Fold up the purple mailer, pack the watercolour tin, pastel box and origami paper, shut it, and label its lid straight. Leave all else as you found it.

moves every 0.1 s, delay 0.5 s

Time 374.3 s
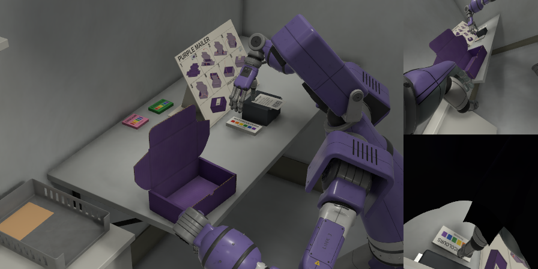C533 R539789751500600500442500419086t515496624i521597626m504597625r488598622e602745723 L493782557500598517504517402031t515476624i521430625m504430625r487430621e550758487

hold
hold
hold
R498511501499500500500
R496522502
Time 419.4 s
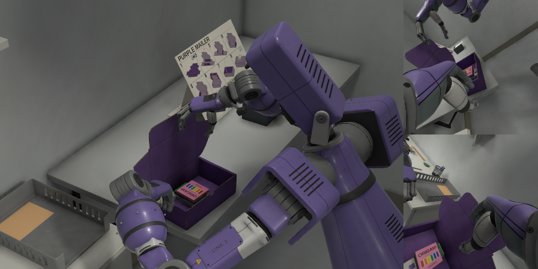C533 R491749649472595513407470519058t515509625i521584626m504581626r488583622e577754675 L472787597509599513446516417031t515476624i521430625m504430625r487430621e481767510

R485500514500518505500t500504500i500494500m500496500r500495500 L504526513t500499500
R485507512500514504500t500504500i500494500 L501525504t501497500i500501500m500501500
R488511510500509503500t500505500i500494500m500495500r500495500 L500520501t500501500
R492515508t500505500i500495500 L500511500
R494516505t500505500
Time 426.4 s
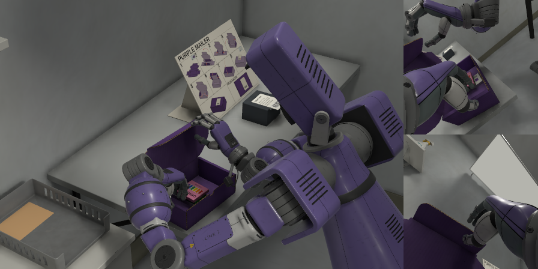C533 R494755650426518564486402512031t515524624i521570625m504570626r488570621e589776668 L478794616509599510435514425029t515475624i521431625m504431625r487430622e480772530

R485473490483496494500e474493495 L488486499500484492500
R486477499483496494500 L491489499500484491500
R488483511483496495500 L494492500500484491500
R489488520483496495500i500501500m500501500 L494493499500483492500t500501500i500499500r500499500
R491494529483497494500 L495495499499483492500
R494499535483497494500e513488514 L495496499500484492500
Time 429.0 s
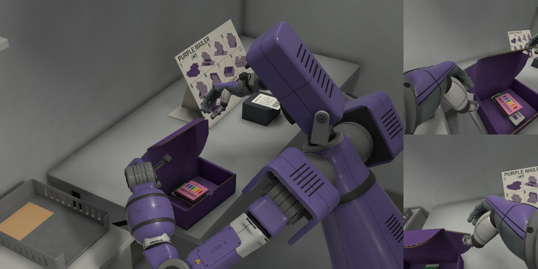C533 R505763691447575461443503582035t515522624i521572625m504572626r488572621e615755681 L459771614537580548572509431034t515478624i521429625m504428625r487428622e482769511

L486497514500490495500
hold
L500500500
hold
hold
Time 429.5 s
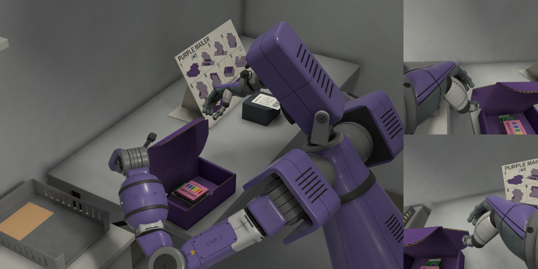C533 R505764691447574459443504582035t515522624i521572625m504572626r488572621e615755681 L447764622533575557589496454035t515478624i521428625m504428625r487428622e477767522

hold
hold
R500501500 L500501500
hold
hold
hold
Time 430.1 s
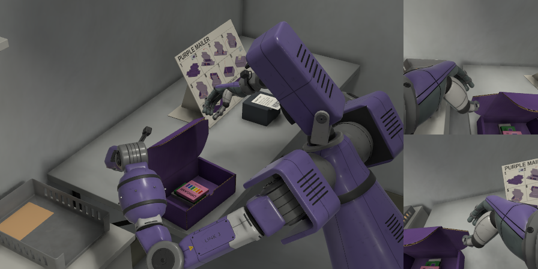C533 R505764691447574459443504582035t515522624i521572625m504572626r488572621e615755681 L446764622533575558589496455035t515478624i521428625m504428625r487428622e477767523

R496507496t500501500i500499500m500499500r500498500 L503506505i500501500r500502500
R491513492t500507499i500496499m500497499r500495500 L507513510t500495499i500503499m500502499r500505500
R488518490t500504500i500495500m500495500 L509518513t500499500i500502500m500502500r500502500
R489516491t500505499i500497499m500498499 L508516512t500497500i500504500m500504500r500503500
R494510494t500499500i500500501m500499500 L505510508t500498501
Rt500502500i500498500m500499500 Lt500500501i500501500m500501500
Rt501509498i500494499m500497499 L500501500t500492498i499504499m500502499
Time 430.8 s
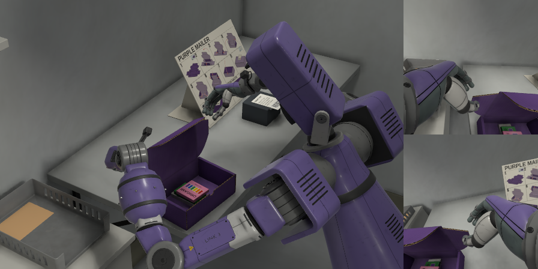C533 R504767690447574459443504582032t515524624i521570625m504571625r488570621e614757680 L448767624533575558589496455033t515477624i521429625m504429625r487430622e478768524

Rt500502501i500496500m500496500r500498500 Lt500498500i500501500m500502500r500503500
Rt500501501i500496500m500496500r500495500 Lt500496500i500504500m500504500r500505500
Rt499499502i500497501m500497501 Lm500504501r500506500
Rt500503500i500496500m500496500r500495500 Lt500497500i500504500m500504500r500506500
Rt500504500i500495500m500496500r500495500 Lt500497500i500504500m500505500r500506500
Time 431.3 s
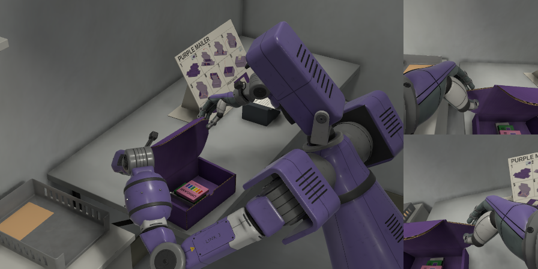C533 R501771687447574459443504582024t515528624i521567625m504568625r488567621e612759679 L450771628533575558589496455027t515475624i521433625m504432625r487433622e479771526

Rt500505500i500495500m500495500r500495500 Lt499497500i500504500m500505500r500506500
Rt500504500i500495500m500496500r500495500 Lt499497500i500504500m500505500r500506500
Rt500504500i500495500m500495500r500495500 Lt500496500i500504500m500505500r500504500
Rt500505500i500494500m500495500r500495500 Lt500496500i500504500m500505500r500500499
Rt499500500m500495500r499500500 Lt500501500i500504500m500505500
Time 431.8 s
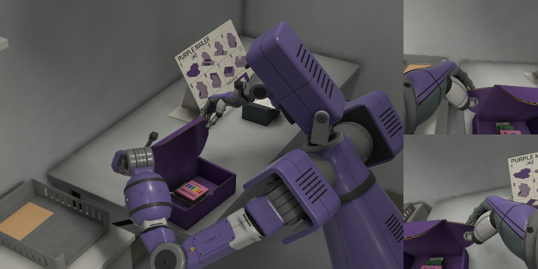C533 R501771687447574459443504582013t515532624i521560625m504562625r488561622e612759679 L450771628532575558589496455016t515469624i521438625m504438625r487440622e479771526

Rt500502499i500498499m500499500r500499499 Li500504500m500505500
Rt501510497i500495498m500499499r500498499 Li500505500m500501500
Rt502517494i499493497m500498498 Lt501495499i500501499m500501499
Rt501514495i500497498r500499500 Lt501487497i499504498m500503498r501501500
Rt502516495i499496498m500498499r500499500 Lt502480493i499507496m500505497
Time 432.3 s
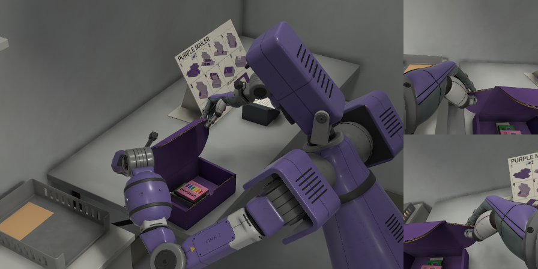C533 R501771687447574459443504582002t515536625i521552626m504554626r487555622e612759680 L450771628532575558589496455005t515465624i521445625m504446626r487444622e479771526

Rt502516495i500495498m500498499r500498499 Lt502481493m501507496r501502499
R500500500500501500500 L500500500500499500500i500507497m501508496r500503499
R502501499498507503500 L502500498503493499500
R504501496496513506500t502516494 L504500496506487497500
R505501494496515506500t502517494i499494497 L507500495507484497500
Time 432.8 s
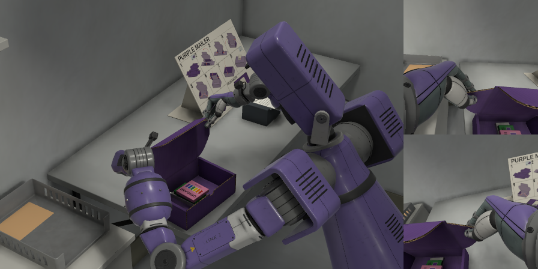C533 R501771687447574459443504582000t515537624i521549625m504553625r487554622e612759680 L450771628533575558589496455000t515463624i521449624m504447626r487444621e479771526

R505501494497516506500t502519493i499493497m500497499 L508500496507483498500
R504501492498517506500t503521491i499492496e504510495 L509501497506482499500
R504501491499517506500t504522491i499492496m501496498 L510501497506482499500
R504501489499518506500i498492496 L511500498506482499500
R503501488499518506500i498492496r501497499 L512500499506482500500
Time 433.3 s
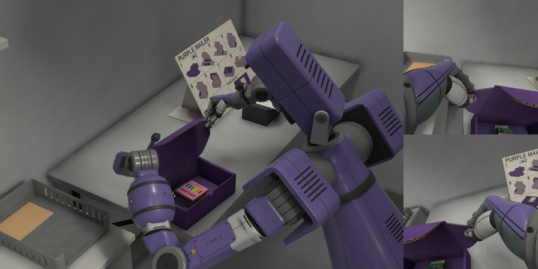C533 R502771686437570465455505589000t515537625i521549625m504553625r487553621e615762678 L451771627525570567595496469000t515463624i521450624m504448625r487445621e482775524

R502501487499518507500 L514501500507482500500e515517513
R501501486500518508500 L515501502508482501500t504483494r501504498e517517515
R500501483500518509500m500498499 L517501503508483501500
R499501482501517509500 L518501504508483502500
R497502479502516510500 L520502506509484503500i499509496r500501500
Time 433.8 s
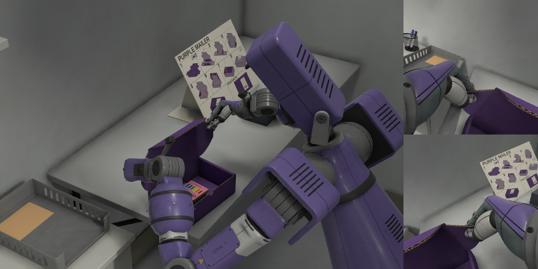C533 R504771683423562485484503599000t513537624i520549625m505553624r487555621e615769675 L455771625501562578600497500000t514462624i521450624m504448625r487444621e489784525

R496504475503514512500t505521492i500490495 L523503509511486504500
R497506474503512512500e483523477 L525506508511489505500
R500509473504509512500e491520478 L527509505511491506500m500504499
R506513474504505510500i498488495m500500501e505516482 L527513498509496506500e524513489
R513518476504501507500e518513486 L526519492506500506500t500484494i499513494m501507497e520509476
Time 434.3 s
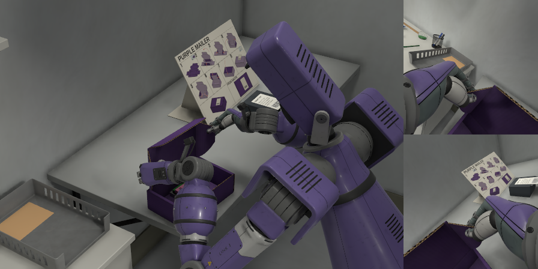C533 R505771677415552509512502599000t514538624i520550625m505552624r488553621e606781666 L461771625477551583596498528000t515461624i521448624m504448625r488447620e500793534

R516523479504498506500e526510489 L523524489505502505500t499485495i499513495m501509496e518506468
R516528482505498505500t501519493i499485494m500497499e530508490 L521528489505502505500e518504466
R514530486504498505500e527505491 L517530490504502505500
R512531488504498504500 L513531491503503504500
R506522492 L508523496501503502500
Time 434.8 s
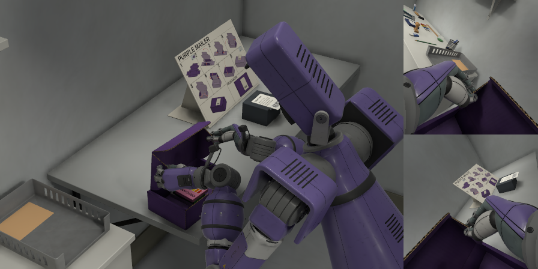C533 R508775665410532529530499595000t517539624i521554627m505553625r488552620e605790656 L472775624457532584589501545001t517461624i522444626m504446626r488447620e513801532

hold
R497504498 L502505503
Rt503521492i497486494m500499499 Lt501484494i498514494
Lt501488496i498510496m500506497
L501503503t500496499i499504499m500502499
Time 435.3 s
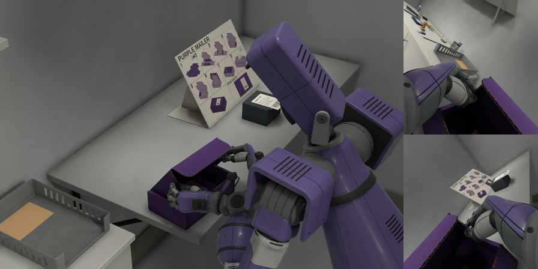C533 R515787660407521531530494595000t516538625i523553626m504552625r488552620e618793651 L479787618455521587589506545001t515462624i522445625m504447626r488447620e520802517

R497503498500498499500 Lt500501500i500499500m500499500r500499500
Lt500501500i500499500m500498500r500498500
Lt500502500i500499500m500498500r500497500
Lt500502500i500499500m500497500r500497500
Lt500506500i500496499m500493500r500494500
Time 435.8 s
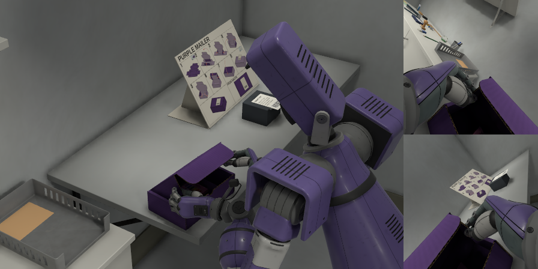C533 R515788660407521531530494595000t516538625i523553626m504552624r488552620e618793651 L480788618455521587589506544002t515462624i522445626m504447626r488447620e521802517

Lt499509500i500491499m500488500r500490501
R498502499i497486494m500499500 Lt499507500i499490499r500491501
Lr500494501
L500501501500500500500i498497499m500499499
Li499500500
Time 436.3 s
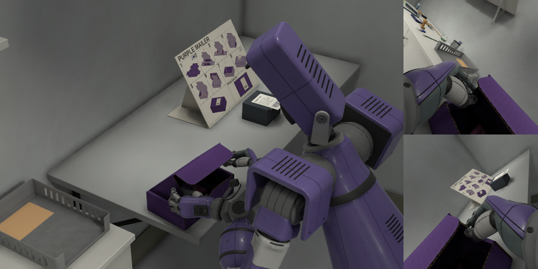C533 R515788659407521530529494595000t516538625i523553626m504552624r488552620e618793651 L480788618456522587590506544010t516466625i523440626m504443626r488443620e521802516

Rt504519492i499483492m500499499 L501501499500501500500t500501500i500501500m500499499r500498500
L508501492500504500500t500501500i500502501
Rt502519492i497484493 L516503484500509500500t500503500i500500501m500498500r500497500
Ri492484493 L517503479500512500500i500501500e492482459
Ri492483492 L513502478500513500500t500503500i500501499m500498500r500497500e485475457
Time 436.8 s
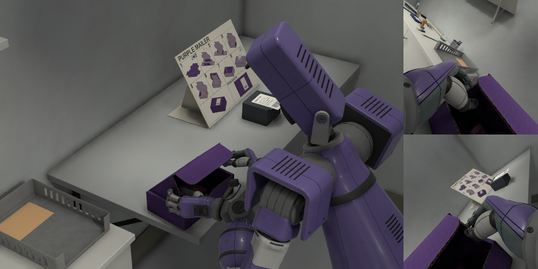C533 R515788659407521530529494595000t516539624i521554627m504553625r488552620e618793651 L480788618457522587590506543027t515473625i521430625m504432625r488433621e521802517

L503501477500515500500t500503500i500499499m500497500r500497500e478465454
L494499477500517500500i500498500m500498500e477457452
L489497480498518499500t500505500i500495500m500496500r500495500e477453457
L489496486496517499500t500503500i500497500m500498500r500498500e478455468
L488494493494516499500t500506500i500494500m500495500r500495500e475458479
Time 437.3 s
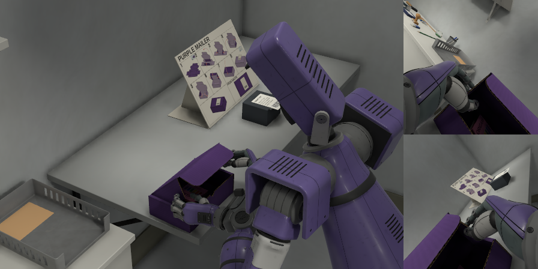C533 R515788659407521529529494596000t517539624i521553626m504553624r488552620e618793652 L487789609473522594596506526032t515477624i521430625m504430625r488429621e517795501

L486492500492516498500t500502500i500498500m500498500r500498500e473460489
L486488504492516498500t501506500i500494500m500494500r500494500e471460495
L487485505491515499500t501502500i500498500m500498500r500498500e471458499
Rt501518493 L488481507491515499500t500506500i500494500m500494500r500494500
R500501500 L490478510492514498500t500502500i500499500m500498500r500498500
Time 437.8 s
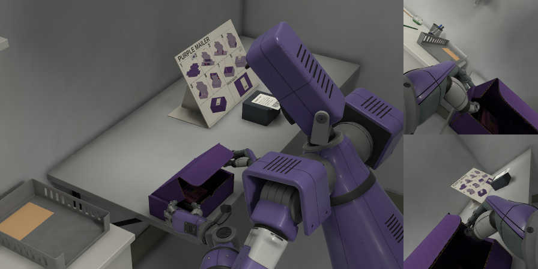C533 R515788659407522529528494596000t517539624i521553626m504553624r488552620e618793652 L483788602503528596600504495044t514483625i521424625m504424625r488424621e505772482

L491476513492513498500t500507500i500494500m500493500r500493500
L493475516492512499500t500502500i500498500m500498500r500498500
L496474521493512499500t500507500i500493500m500494500r500494500
L500476525494511499500t500502500i500498500m500498500r500498500
L504483528494510499500t500507500i500493500m500493500r500493500
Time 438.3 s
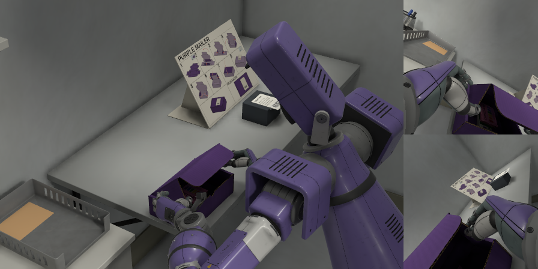C533 R515788659407522529529494596000t517539624i521553626m504553624r488552620e618793651 L478779606529542586595499468055t515488625i521418625m504418625r488418622e490751483

Rt500518493m500499500 L506489529494510499500t500503500i500498500m500497500r500497500
L507496528494510498500t500507500i500493500m500493500r500493500
L508502526494511499500t500503500i500497500m500497500r500497500
L507509521494510499500t500507500i500493500m500493500r500494500
L507513517495509499500t500502500i500498500m500498500r500498500
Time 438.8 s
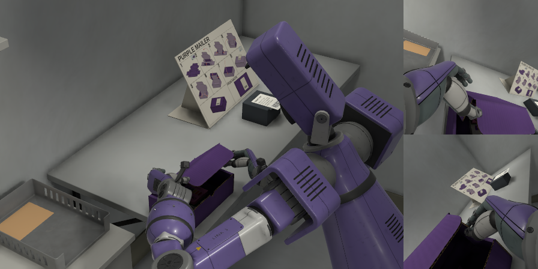C533 R515788659407522529529494596000t517539624i521553626m504553624r488552620e618793651 L478768618546551573587492451070t515495625i521410625m504411625r488410622e481747494

L506513510497507500500
L505510504i500503500m500503500r500503500
L504508499500501501500t500498500m500501500r500503500
L503508498501500501500t500486501i500508501m500504500
L502506498501500501500t500473500i499515501m500508500r500501500
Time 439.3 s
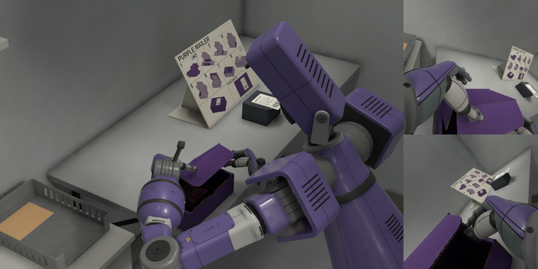C533 R515788659407522529529494596000t516539624i521553626m504553625r488552620e618793651 L482771628558556559577485438084t515503625i521404625m504404625r488404622e474752510

Lt500470498i499517500m500510499
Lt499506499i500494499m500498500
Lt498518498
Lt498522498
Lt498513498r500501500
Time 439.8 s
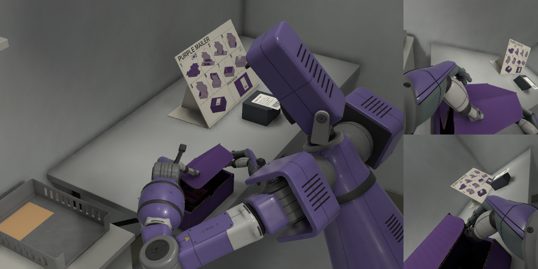C533 R515788659407522529529494596000t516539624i521553626m504553625r488552620e618793651 L485775628560557557575486435060t516489626i521417626m504411625r488407622e475754510

Rt499518493 Lt499505499
Lt500497501
hold
Rt500511496i499490496 Lt500492501i500503500m500501500
Rt500502499i500498499m500499500 Lt500490501i500505500m500502500
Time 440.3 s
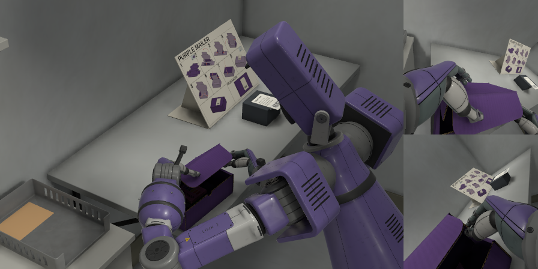C533 R515788659407522529529494596000t516539624i521553626m504553625r488552620e618793651 L484775628559557557575486435082t515504623i521408625m504407625r488407622e475754510

Rt500499500i500501500m500501500r500501500 Lt500491501
Rt500499500i500501500m500502500r500502500 Lt500492501m500502500
Rt500499500i500502500m500503500r500503500 Lt499495500i500499500m500501500
Rt500498500i500502500m500503500r500503500 Lt499498500m501500500
Rt500493500i500509499m500507500r500508501 Lt499500500i500498500m500499500
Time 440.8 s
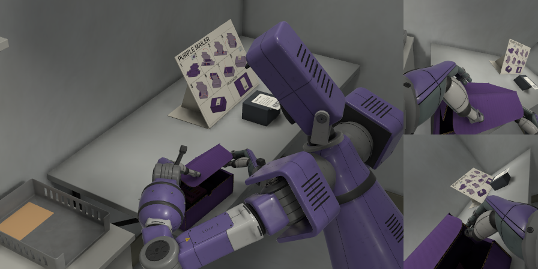C533 R515788659407522529529494596000t516538624i521554626m504553625r488552620e618793651 L484775628559557557575486435075t515499624i521410625m504408625r488407622e475754510

Rt499490500i500512499m500511500r500510501 Lt499501500i500498500
Rt499493500i500509500r500510501 Lm500499500
Ri500504500 Lt499501500i500498500
Rr500503500
hold
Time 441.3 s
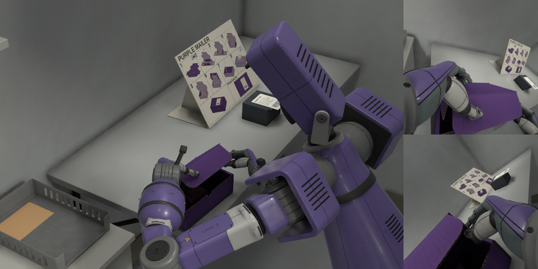C533 R515788659407522529528494596009t516534625i521558626m504557625r488557620e618793652 L484775628559557557575486435070t516495625i521411625m504410625r488407622e475754510

R504500498500498500500t500498500i500501500m500502500r500502500
R512502491500494500500 Lt499501500m500499500
R520503486500490500500t500497500i500503500m500503500r500503500
R524502488500488500500e534480514
R523501494500487500500t500496500i500504500m500503500r500504500e536471520 Lt499500500
R523501503500485500500m500503500e540460523 Lt499498500i500501500m500501500
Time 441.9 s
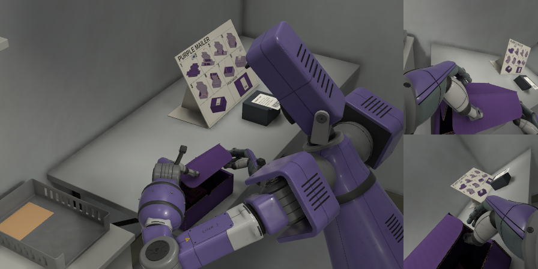C533 R515788659407522528528494596025t515527625i521567625m504567625r488567621e619793652 L484775628559557557575486435073t516497625i521409625m504409625r488407622e475754510

R520499511500484499500t500496500i500503500m500503500r500504500e541454522 Lt499497500
R515498516501484497500i500502500e535454518
R506497518504487494500t500499500i500501500r500501500e522461515 Lt499499500
R496497521508490490500
R488496522511492487500t500503500i500499500r500498500 Li500499500m500499500
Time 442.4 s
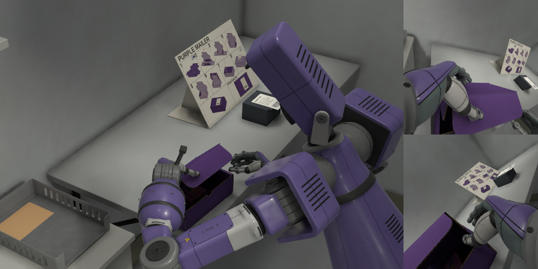C533 R526789654403522508506494600034t515522625i521571625m504571625r488572621e636780659 L484775628559557557575486435075t516498625i521409625m504408625r488407622e475754510

R485495522511492486500t501508499i500497500m500499500 Lt499500500
R486496520510492486500t500502500i500498500m500498500r500498500
R486496518510492485500t500504499i500497499
R486496516510492485500t500499500i500499500m500500501
R486495515509491486500t500501500m500501500r500498500
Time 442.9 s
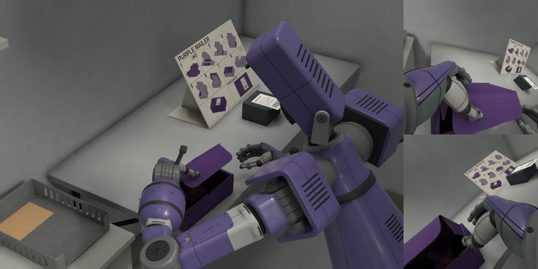C533 R529789662406533490485487598038t515520625i521573625m504573625r488574621e645762668 L484775628559557557575487435073t516497625i521409625m504409625r488407622e475754510

R486495515508490486500t500505499i500497500m500499500r500497500
R486495512507489486500t500500501i500498500m500497500
R486495511507488486500t500503500i500498500m500498500r500498500
R486495510506488486500t500498501 Lt499500500
R485495508505487486500t500500499i500501500r500498500
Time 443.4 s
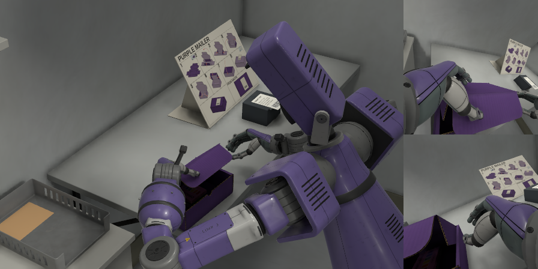C533 R521787671420558485465476591031t515525624i521570625m504572625r488572621e640755674 L484775628559557557575486435074t516497625i521409625m504408625r488407622e475754510

R484496507505486487500t500506499i500497500m500498500
R483496505505486488500t500502500m500496500r500497500
R482496504505485488500m500495500
R481496502505485489500t500501500i500498500m500499500r500497500
R480497501504484490500t500499500i500499500m500499500r500499500
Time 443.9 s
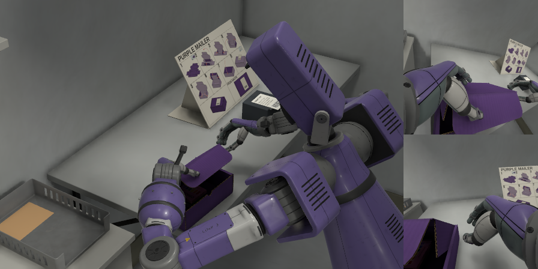C533 R514785678444580478439479577027t515527624i521568625m504570625r488568621e631749679 L484775628559557557575486435075t515498625i521409625m504408625r488407622e475754510

R479498500504484490500i500501500r500497500
R476499499504483490500t500505499i500497499m500498499e462490504
R474500496503483491500t500502500i500496500m500497500r500497500e460493501
R472500494503482492500t500503500m500496500r500498500e457496498
R470502492504482493500t500502501i500497501m500496501r500497500e455497495
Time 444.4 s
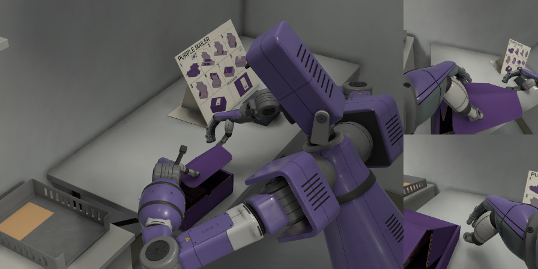C533 R505784679468591473418488556020t515530624i521564625m504566625r488564621e616745684 L484775628559557557575486435075t515498625i521409625m504408625r488407622e475754510

R467505491504482494500i500497500m500495500 Lt500499500
R466507488503483495500t500503500i500496500m500495500r500497500
R465509485503482496500i500498499m500499499
R465512482504481496500t500507498i500495499m500499499r500494500
R465515478504481497500t500503500i500496500m500496500r500497500 Lt499500500
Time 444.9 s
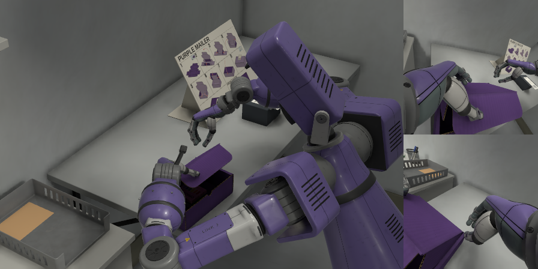C533 R494784678490595472405499530014t515533624i521561625m504562625r488561621e594742684 L484775628559557557575486435075t515498625i521409625m504408625r488407622e475754510

R466518473504482498500t500503501m500496501r500495500
R471521470504482499500i500496500m500496500
R477523468503482499500t500504500i500497500m500496500r500497500 L500501499501499502500t499494500i500504500m500504500
R484524469503485499500t500504499m500498500 L499504497505499506500t500491500i500506500
R492521474503489500500t501510496i500495498m500497499 L499506496508499510500i500506500m500504500
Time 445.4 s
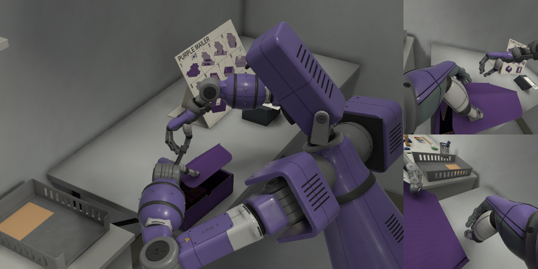C533 R476789670508597477400507497003t515538623i521555625m504558625r488555622e568743673 L484775628559557557575486435075t516498625i521409625m504408625r488407622e475755510

R500517484t502517494i499490496m500495498 L500507496510499512500i500504500m500503500
R504512493t501511496i499492497m500497498 L501508496512499514500t498494500i500504500m500503500
R503506499500500500500t501502499i500497499m499500500 L502509497512500515500t497495500i500504500m500504500r500501500
R501501499m500501500 L501509498512500515500t496495500i500504500m500504500
R500500499 L500509499511500513500t496495500i500504500m500504500
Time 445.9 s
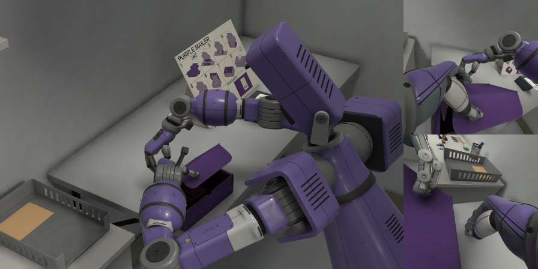C533 R464800655516598485406511467000t515541624i521552626m504552625r488551622e550747658 L484776628556557560576494435067t517494625i521413625m504411625r488407622e476756507

Rt500503499 L499508500510500512500t496495499r500501500
L499506501509500511500t497494499i500503500m500503500
Rm500499500 L499506501508499510500
L498505501507499509500r500501500
L498505501506500508500t496498500i500501500
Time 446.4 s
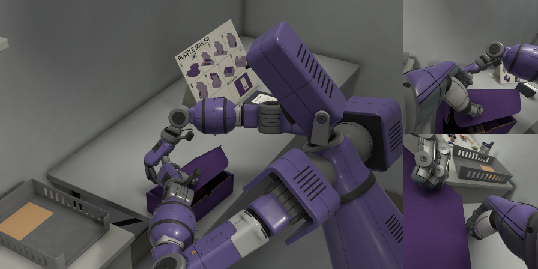C533 R465804651516598487407510464000t515542624i522552626m504551625r488551621e552749659 L484780627541556572574525438056t519488625i521419625m504417625r488408622e483764502

hold
Rt501503499i499497499 Lr500501500
hold
hold
L500507499505500506500r500501500
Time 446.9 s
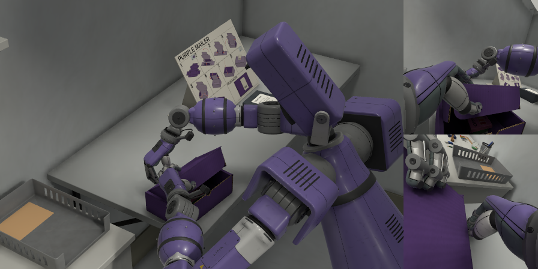C533 R465804651516598487407510464000t514542624i522552625m504551625r488551621e552749659 L484782627532551580568546443047t520483624i521423625m504420625r488409622e490774500

L501514497508500510500
Ri500497499 L504517495504500505500t496495499i500504499m500505499
L505516495498500498500t497496500i500503500m500504500
L505512496493500492500t500499500i500501500m500502500
L504509496491499489500t502500500i500498500m499500500r500499500
L502507497491499489500t502500500i500497500m499499500r500498500
